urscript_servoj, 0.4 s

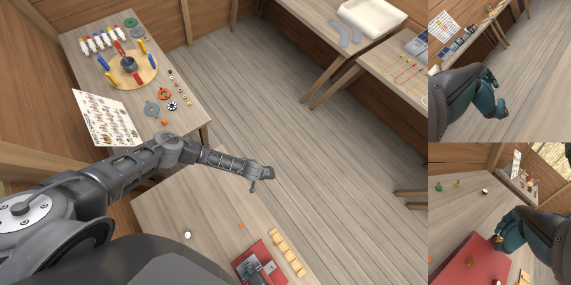R joints 19 77 -124 114 90 28 -75, -19 -276 149, -1 1 -100, 37 93 1, 20, tips 12 29 124, 24 63 125, 7 65 126, -10 40 66. L joints 46 3 -97 68 31 -34 30, 411 -165 157, 0 0 -100, -51 86 0, 18, tips 17 -24 107, 17 -70 108, 6 -43 74, -10 -40 66. Torso joints 739. Base. Camera 208 24 995, 30 15 -94, 44 -90 0
servoj([0.3256, 1.3354, -2.1603, 1.9939, 1.5754, 0.4972, -1.3015]) # right
rq_move(201) # right
set_thumb([0.012, 0.029, 0.124]) # right
set_index([0.024, 0.063, 0.125]) # right
set_middle([0.007, 0.065, 0.126]) # right
set_ring([-0.010, 0.040, 0.066]) # right
servoj([0.8041, 0.0543, -1.6991, 1.1910, 0.5471, -0.5862, 0.5167]) # left
rq_move(207) # left
set_thumb([0.017, -0.024, 0.107]) # left
set_index([0.017, -0.070, 0.108]) # left
set_middle([0.006, -0.043, 0.074]) # left
set_ring([-0.010, -0.040, 0.066]) # left
set_torso([0.739])
set_base([0.000, 0.000, 0.0000])

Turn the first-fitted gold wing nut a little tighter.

servoj([0.1532, 1.2527, -2.1072, 1.9785, 1.7844, 0.9132, -1.1167]) # right
rq_move(240) # right
set_thumb([0.017, 0.032, 0.124]) # right
set_index([0.024, 0.062, 0.126]) # right
set_middle([0.006, 0.062, 0.125]) # right
set_ring([-0.009, 0.040, 0.066]) # right
servoj([0.8043, 0.0533, -1.6991, 1.1897, 0.5468, -0.5858, 0.5166]) # left
set_thumb([0.018, -0.024, 0.107]) # left
set_base([0.000, 0.000, 0.0005])
